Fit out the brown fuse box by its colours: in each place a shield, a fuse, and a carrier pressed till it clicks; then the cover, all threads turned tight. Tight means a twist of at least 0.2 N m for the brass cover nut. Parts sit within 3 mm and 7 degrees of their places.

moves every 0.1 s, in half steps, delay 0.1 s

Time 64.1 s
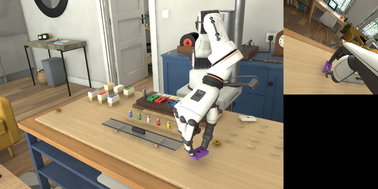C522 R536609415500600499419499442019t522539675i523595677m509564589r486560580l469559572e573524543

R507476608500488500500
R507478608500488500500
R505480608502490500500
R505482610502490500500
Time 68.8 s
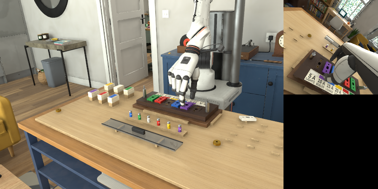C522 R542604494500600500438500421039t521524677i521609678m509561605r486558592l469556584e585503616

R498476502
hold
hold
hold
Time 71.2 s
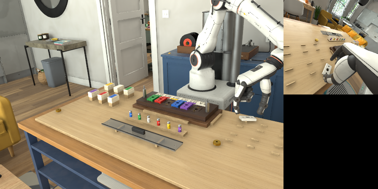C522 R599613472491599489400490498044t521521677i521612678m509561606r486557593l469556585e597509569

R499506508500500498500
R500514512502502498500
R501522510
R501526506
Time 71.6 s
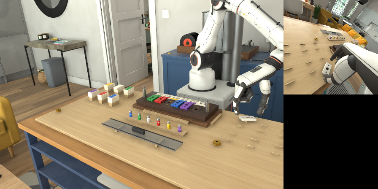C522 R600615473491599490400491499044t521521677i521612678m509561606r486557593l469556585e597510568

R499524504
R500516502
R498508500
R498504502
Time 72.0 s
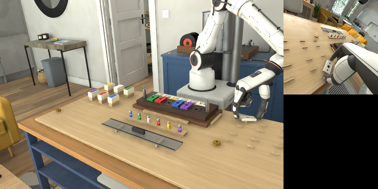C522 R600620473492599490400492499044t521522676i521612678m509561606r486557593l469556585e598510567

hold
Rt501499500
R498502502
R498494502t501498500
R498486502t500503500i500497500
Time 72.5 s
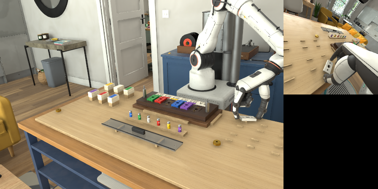C522 R600619473492599490400492499044t521521676i521612678m509561606r486557593l469556585e597510567

Rt500509500i500492500
R500494502t500512500i500488500
Rt500511500i500488500
Rt500510500i500488500
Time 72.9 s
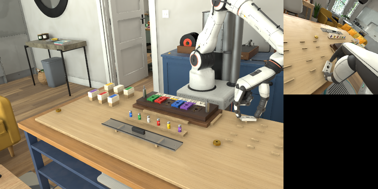C522 R600618473491599490400491499028t521532676i521601678m509561605r486557593l469556585e597510568

Rt500498500i500499500
Rt500505499i501492498m500500499r500500499l501500499
Rt500508499i501490498m500500496r500500496l501500496
Ri501490498m500499495
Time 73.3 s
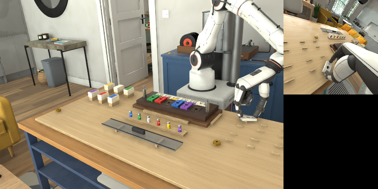C522 R600618473491599490400491499019t521537676i522594677m509561604r486557592l470556583e597510568

Rt501507499i501493499m500500495r500500496l501500496
Rt501507498i501492498m500500495r500500496l501501496
Rt501509498i501491498m500500495r500501496
Ri501490498m500500496r500501496l500501497
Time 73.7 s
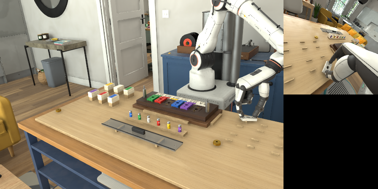C522 R600618473491599490400491499018t521538676i522593677m509561597r486558586l470557578e597510568

Rt501511498i501489498m500501496r499501497l500501497
R498500502t501512497i501488497m500501497r499501497l500501497
R498498502m500501497r499501497l500501497
R498494502m500501497r500502497
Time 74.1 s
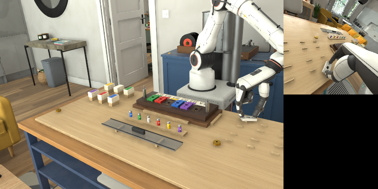C522 R600618473491599490400491499019t521537676i522593678m509562592r486559582l469558574e597510568

R498488502
R498476502m500501498r500502498l500501499
R493464503
R481448507500490500500
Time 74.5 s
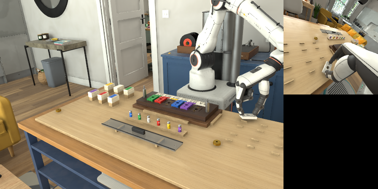C522 R599612474492599490400491498019t521537676i522593678m509564589r486561579l469559573e596509570

R464438511502480500500
R445436514504474501500
R435442519504468501500
R430444520504466501500
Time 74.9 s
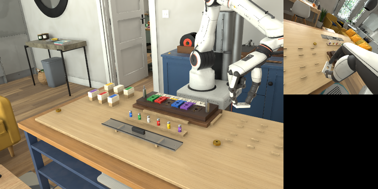C522 R589600476494599491402492479019t521537676i522593678m509564589r486561579l469559573e588503584

R428442520504464501500
R428444520504466501500
R428446522504466501500
R430464520504466501500
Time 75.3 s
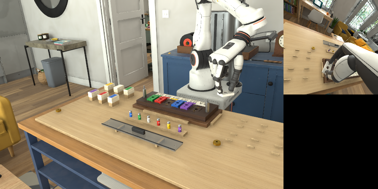C522 R573588481496600493412494453019t521537676i522593678m509564589r486561579l469559573e580501603

R431482518504466503500
R428494520504466503500
R430502520504466501500
R439524518502470500500
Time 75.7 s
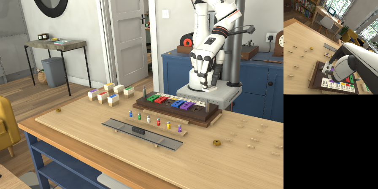C522 R557587485498600497429496429019t521537676i522593678m509564589r486561579l469559573e581502615

R449550515502476500500
R464570511502484500500
R479578507500490502500
R489566505
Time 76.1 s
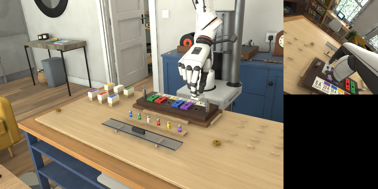C522 R550600487498600498438497421019t521537676i522593678m509564589r486561579l469559573e583502614

R495544503498500500500
R500522502500500500500
hold
hold
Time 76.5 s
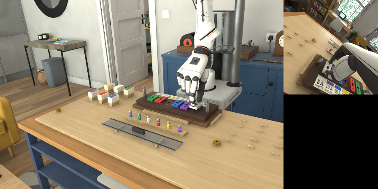C522 R550606487498600498438497421019t521537676i522593678m509564589r486561579l469559573e582502612

hold
R496506499500498500500
R494514499
R496516501
R500514502
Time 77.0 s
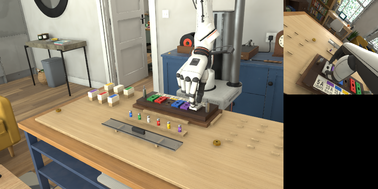C522 R549608487498600498439497421019t521537676i522593678m509564589r486561579l469559573e582502610

R504508503498500500500
R506506503
R508506503505500497500
R508502501507500495500
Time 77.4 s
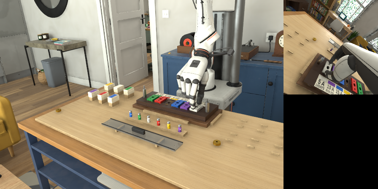C522 R550609487498600497439497421019t521538676i521593678m509564589r486561579l469559573e582502610

hold
hold
R504502503
hold
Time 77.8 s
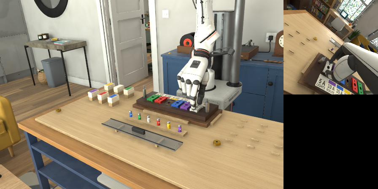C522 R550609487499600500439499421019t520539676i521595678m509564589r486561579l469559573e582502609

hold
Rt502504499i502493498m500500503r500499502l501499502
R502500500t501494501i501504500m500500506r500498505l501498504
Rt501486501i500512500m500496511r500497511l501497510
R500496500t500485501i500514500m500498512r500498507
R500492502i500512500m499500509
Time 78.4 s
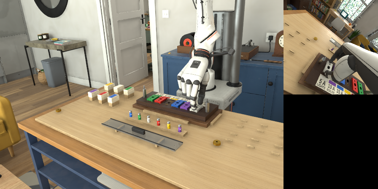C522 R551609487500600500439500421030t521530676i521603678m509561599r486558588l469556580e582502609

R498486502i500503500r500500503l500500502
R500480502l501500502
R500476502i500498500m500500501r500500503
R500468502t500501500r500500502l501499501
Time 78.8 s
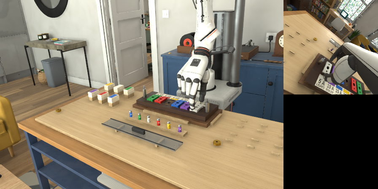C522 R551606487500600500439500421040t521524677i522609678m508562605r486557592l470556584e582502611

R500466502t500501500
R500476500
hold
hold
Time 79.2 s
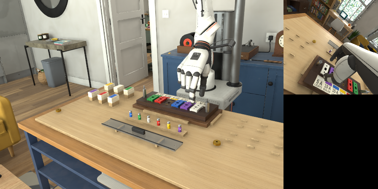C522 R551600487500600500439500421039t521525677i522608678m508562606r486557593l470555585e583502613

hold
hold
hold
R510502489500498500500t500496500i500504500
R524504475
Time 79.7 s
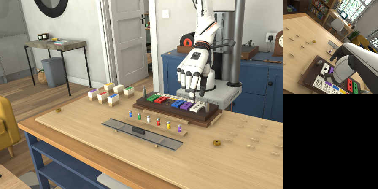C522 R552601485500600500440500420042t521523677i522611678m508562606r486557593l470555585e582502612

R542506458500498500500
R557506441500496500500
R566508431500494500500
R571510427
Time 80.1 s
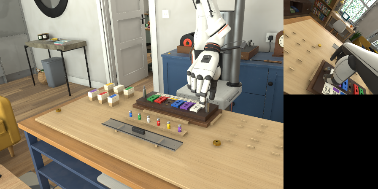C522 R563602474499600501442500419044t521521677i522612678m508562606r486557593l470555585e581501600

R573510428498494498500
R573510428498494498500
R571508427498494500500
R571508427
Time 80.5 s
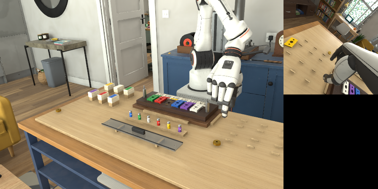C522 R581605455499600501445501416044t521521677i522612678m508562606r486557593l470555585e583503583

R571510427496494497500
R573510428496494497500
R573508428498494498500
R571508427
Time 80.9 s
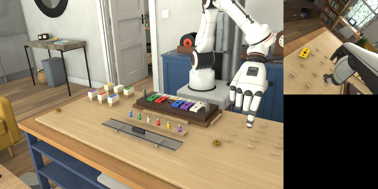C522 R595607441500600501448501414044t521521677i522612678m508562606r486557593l470555585e588509567

R571508427498496500500
R571510427496494499500
R566514435496494497500
R554518445496496497500
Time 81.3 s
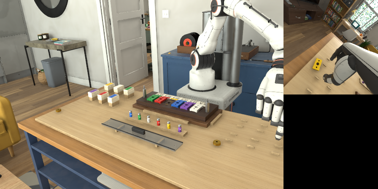C522 R611611425500600501451501413044t521521677i522612678m508562606r486557593l470555585e595518552

R533524466
R512526486498498500500
R500516498
hold
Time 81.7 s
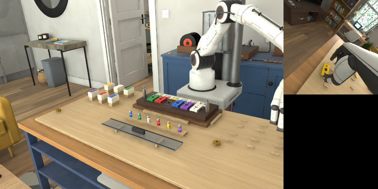C522 R616616420500600501452501412044t521521677i522612678m508562606r486557593l470555585e597523546

hold
hold
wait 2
R499496504
hold
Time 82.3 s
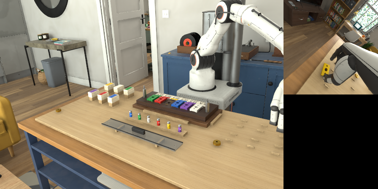C522 R615616420500600500452500412044t521521677i522612678m508562606r486557593l470555585e597523547

hold
hold
R501500504500496500500
R501500506500492500500
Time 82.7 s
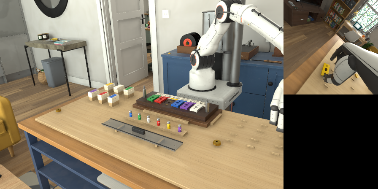C522 R616616420500600500453500411044t521521677i522612678m508562606r486557593l470555585e597522547

R503500508500486500500
R505502511498482500500
R503508508498484500500
R501512506500490498500
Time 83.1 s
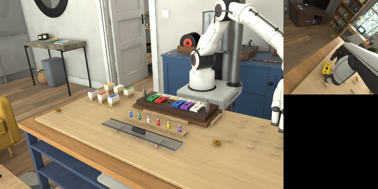C522 R616617422499600500464499407044t521521677i522612678m508562606r486557593l470555585e596520549

R501516504
R499516504
R500510502
hold
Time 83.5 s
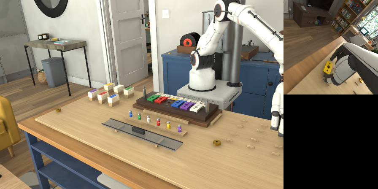C522 R617620422500600500466500406044t521521677i522612678m508562606r486557593l470555585e596521549

hold
Rt500505500i500498500
Rt500510500i500492500
Rt500513500i500488500
Rt500512500i500489500
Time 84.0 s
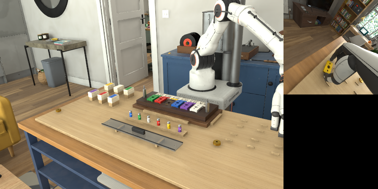C522 R617620422500600500465500406033t521530677i522606678m509562606r486557593l470555585e596521549

Rt500499500i499500500
Rt501507498i501491498m500500498r500500499l500501498
Rt501517496i502482496m500499495r500500496l501500496
Rt502525494i503476495l501500496
Rm500500495r500500496l501501496
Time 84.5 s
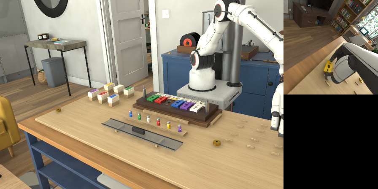C522 R617620422500600500465500406029t521532676i522604677m509561601r486557590l470555581e596521549

Rt502525494i503476495m500500495r500500496l501501496
Rt502517497i502483497m501500496r499500496
Rt501513497i501486497m501500496r499501496l500501497
Rt501515497m500500496r500501496l500501497
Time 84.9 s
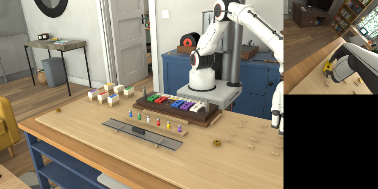C522 R617619422500600500465500406018t522539675i523596677m509561596r486557585l470557577e596521549

Ri501485496m500501496r500501497l500501497
R499508504t502516496i502484496r500502497l500501498
R497506504t502517495i502483495m500502498l500501498
R497504504
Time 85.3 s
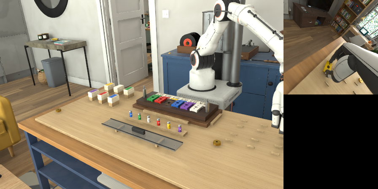C522 R617619422501600500466500406018t522540675i522596677m509563591r486559581l469559573e596521549

R499502504i502482495m500501498r499502498l500501499
hold
R499500504
R497498504
R498494502
R497480504
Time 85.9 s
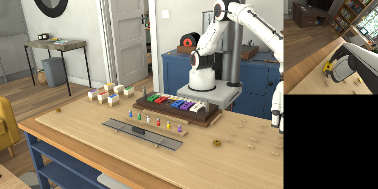C522 R617619422500600500465500406019t522540675i522596677m509563590r485561580l469560573e595520549

R493464507
R476448525500502502500
R456444542500504500500
R439448558498506500500
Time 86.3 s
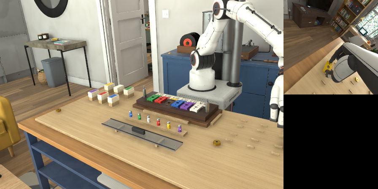C522 R613611425500600500464500407019t522540675i522596677m509563590r485561580l469560573e593515556

R428458568500508500500
R425462570502508500500
R423464570502508502500
R425464570502508502500
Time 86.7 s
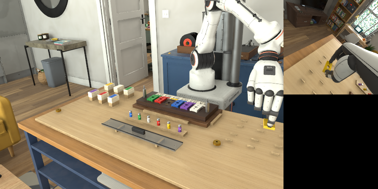C522 R598602439500600499459499409019t522540675i522596677m509563590r485561580l469560573e586507572

R423464572502508502500
R423464570502508500500
R423464572502508500500
R423464572502508502500
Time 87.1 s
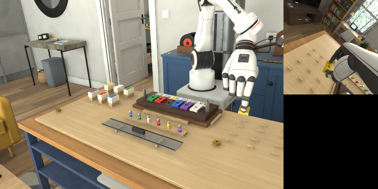C522 R582595454500600498454498411019t522540675i522596677m509563590r485561580l469560573e582502589

R423464572502508502500
R423466570502508502500
R423472572502508502500
R423484572502508500500
